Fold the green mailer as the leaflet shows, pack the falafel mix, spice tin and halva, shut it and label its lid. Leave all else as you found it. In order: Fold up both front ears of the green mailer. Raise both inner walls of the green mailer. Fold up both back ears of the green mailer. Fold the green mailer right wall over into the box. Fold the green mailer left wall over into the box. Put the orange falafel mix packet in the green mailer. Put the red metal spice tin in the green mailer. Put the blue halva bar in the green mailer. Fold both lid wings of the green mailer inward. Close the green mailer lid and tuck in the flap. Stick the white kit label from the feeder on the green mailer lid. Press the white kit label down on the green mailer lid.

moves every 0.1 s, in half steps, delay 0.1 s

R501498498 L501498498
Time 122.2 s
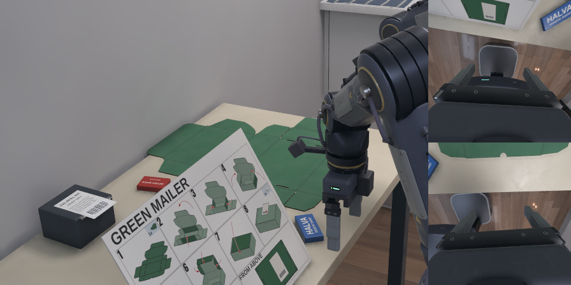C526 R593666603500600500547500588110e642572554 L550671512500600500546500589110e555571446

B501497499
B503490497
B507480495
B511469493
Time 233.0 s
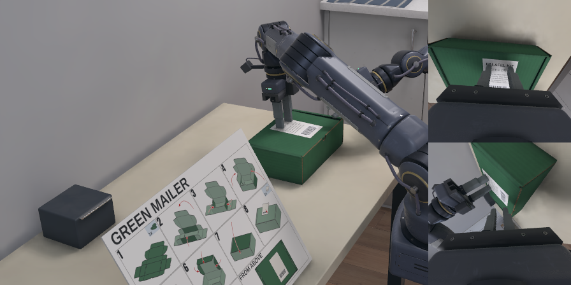C526 R566673653413540471548583470014e693643685 L536684659508599494553500585036e542615585

R554458537e553548465 L517488486
R553456539e546534466 L547486468
R541466527 L549494465e492468470
R517484510 L527504479
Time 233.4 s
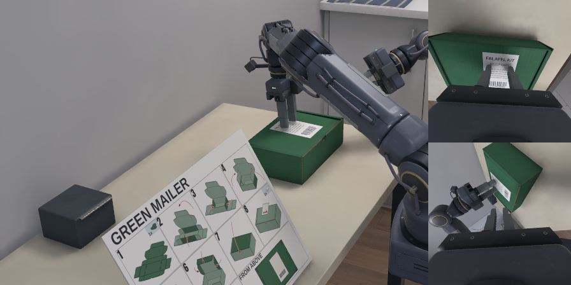C526 R578665662413540471548583470014e707653677 L540683656509599494553500585036e542611582

L508516493
L503514499
L502510496
hold
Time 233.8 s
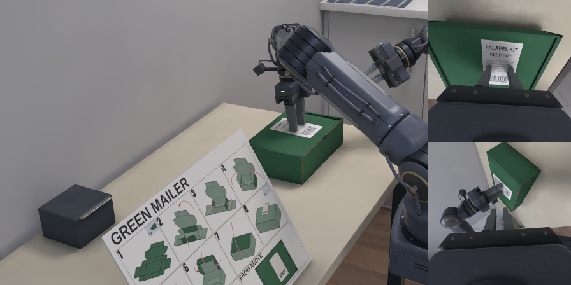C526 R581663664413540471548583470014e708654676 L544685654508599494553500585036e541610580

L502504496
L502494496
L520488485
L546486470
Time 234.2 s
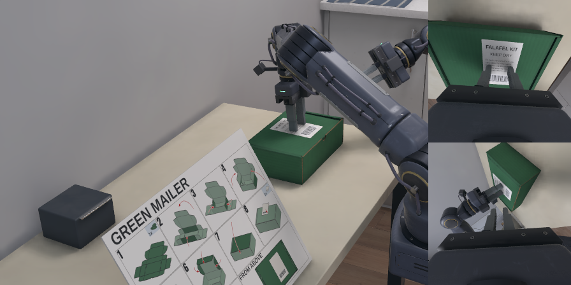C526 R580663664413540471548583470014e708654676 L544684654508599494553500585036e541610580

L548494467
L529506480
L508514493
L502516496
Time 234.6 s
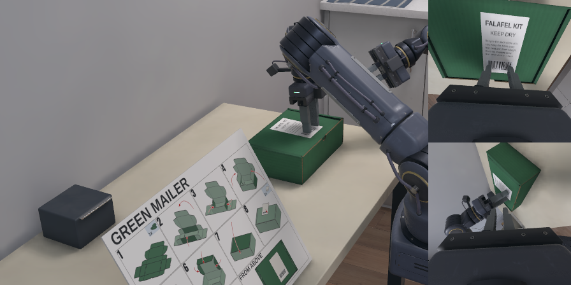C526 R581663663413540471548583470014e708654676 L552684649508599494553500585036e542605577

L501510498
R501500498500500500540 L501508498500500500524
R501500498500500500540 L498488490
R499498497500500500540 L496456479
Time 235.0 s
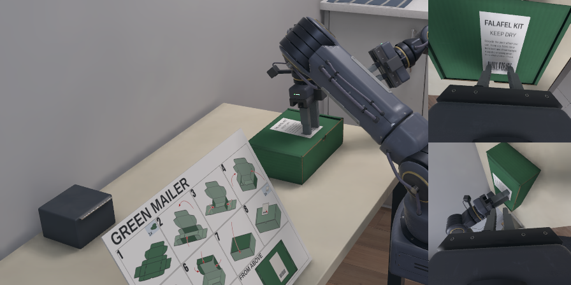C526 R581663664413540471548583470014e708654676 L552684649508599494553500585041e542604576

R500496496502500501540 L488438458e493468453
R502498496502500501536 L479446434
L470460421
L469462418
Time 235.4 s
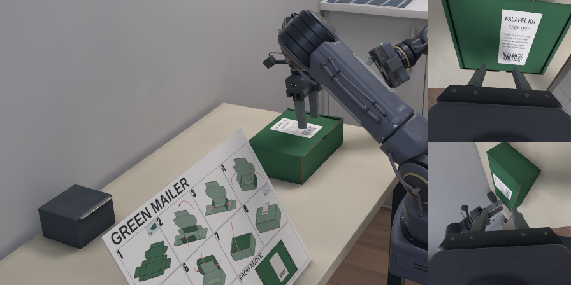C526 R581663664413539471547583471054e708654676 L548674639508600495553500585060e540599567

L471464419
L471464417
L479474438
L491488472
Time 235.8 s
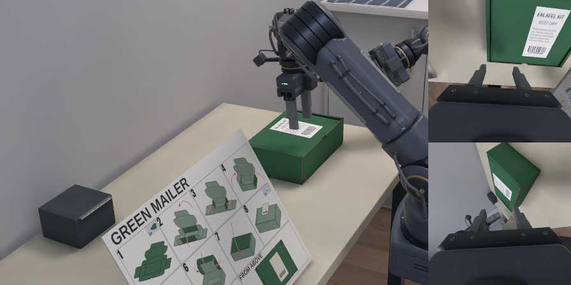C526 R581663664413539471547583471060e708654676 L542667622508600495553500585060e540590550

hold
hold
hold
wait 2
L499500497e492506499
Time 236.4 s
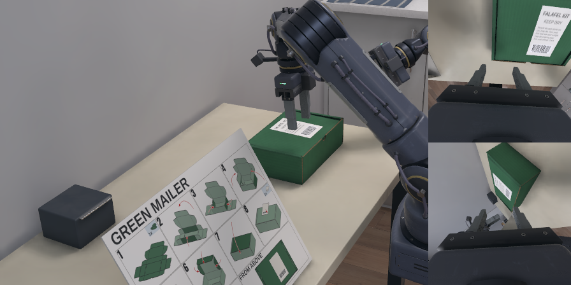C526 R581663664413539471547583470060e708654676 L541666620509599494553500585060e540589547

hold
hold
hold
hold
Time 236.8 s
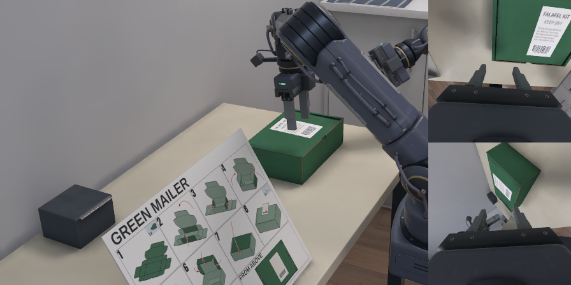C526 R581663664413539471547583471060e708654676 L541666620508599494553500585060e539590547

hold
hold
hold
hold
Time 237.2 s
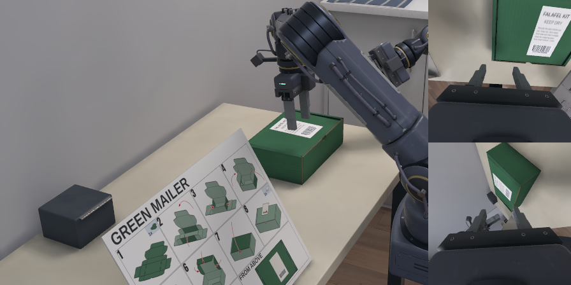C526 R581663664413539471547583470060e708654676 L541666620508599494553500585060e539590547

hold
hold
hold
hold
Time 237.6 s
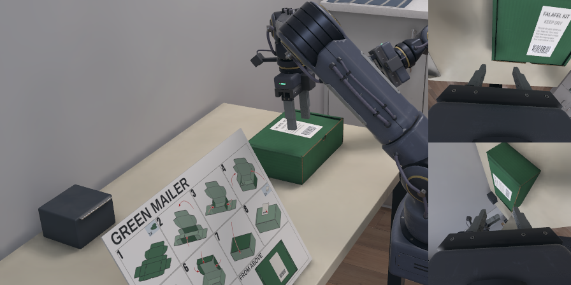C526 R581663664413539471547583470060e708654676 L541666620508599494553500585060e539590547

done
